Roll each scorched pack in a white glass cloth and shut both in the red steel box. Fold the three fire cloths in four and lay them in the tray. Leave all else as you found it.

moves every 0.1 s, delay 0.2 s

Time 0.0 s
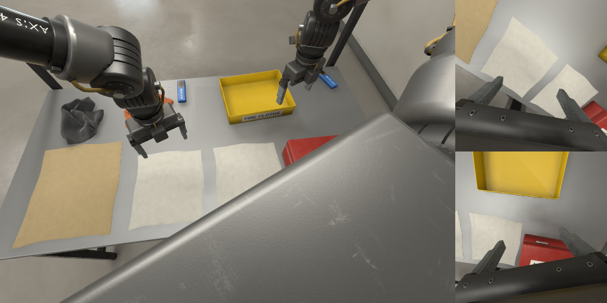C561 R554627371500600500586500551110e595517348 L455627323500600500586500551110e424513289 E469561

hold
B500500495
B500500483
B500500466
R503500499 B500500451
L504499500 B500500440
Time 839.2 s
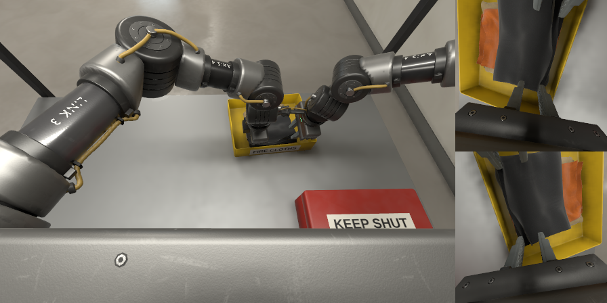C561 R558651351489596524490475596033e613548317 L524651347506596526510525404033e465557325 E500561

R504468495 L495468494500500499500
R508463495501500501508 L490463492501500499509
R512460494 L484460490
R515461492501499501508 L480460488501500499507e480463504
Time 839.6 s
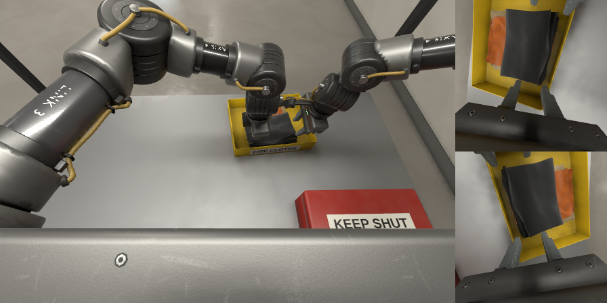C561 R559641349488596524490475596047e615542316 L523641346507597525510525404047e463552326 E500561

R516465491501499502500 L478465487502500499500e477461503
R517470489501499503508 L475470486502501498508e478458500
R519474488502499503500 L472475483502501498500e473466500
R520478487502499503508 L468477481502501498508e469474500
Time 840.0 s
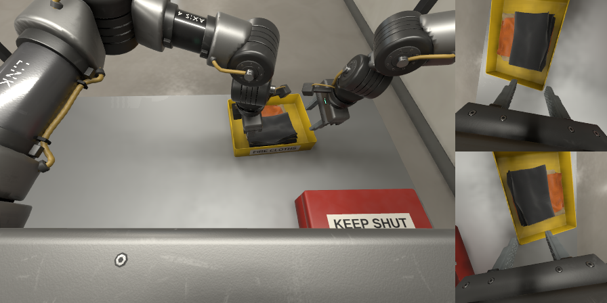C561 R564626346486596525490473596063e623533309 L515626341509596528510527404063e455539328 E500561

R522480486502499503500 L465480479502501497500e466481500
R521484485501500503500 L465484479502501497500
R518489487501500502500 L470489482
R512493491 L479494488501500499500e485488497
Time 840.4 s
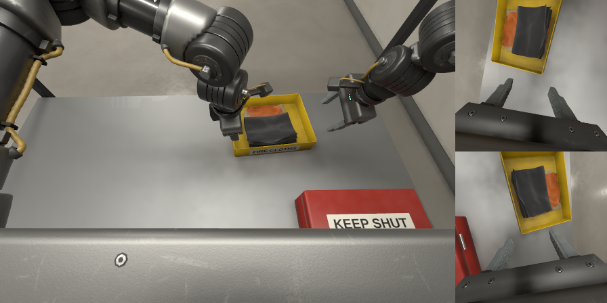C561 R574617340481594528490470595073e637529294 L501617333513594531510530405073e440526328 E500561

R507497495500499501500 L489498494e495490497
R503500499500500501503 L496500498500500500503
R501501500500500500500
hold
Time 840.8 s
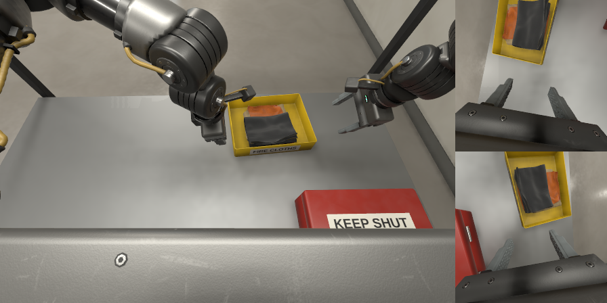C561 R577615338479594528490469595073e641529289 L495615329514594532510531405073e436522328 E500561

R499499500
hold
hold
hold
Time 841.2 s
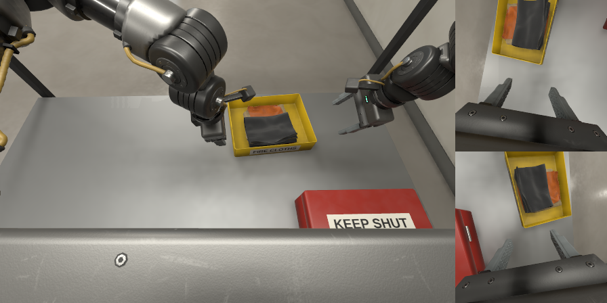C561 R577615338480594529490469595076e641529289 L495615329514594532510531405076e436522328 E500561

hold
hold
hold
hold
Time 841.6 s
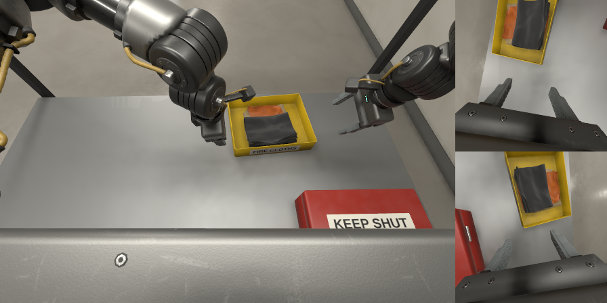C561 R577615338480594529490469595076e641529289 L495615329514594532510531405076e436522328 E500561

hold
hold
hold
hold
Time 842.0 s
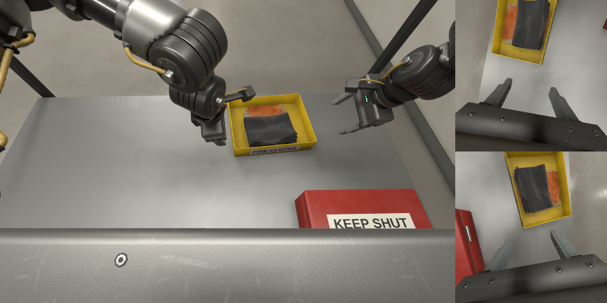C561 R577615338480594529490469595076e641529289 L495615329514594532510531405076e436522328 E500561

done
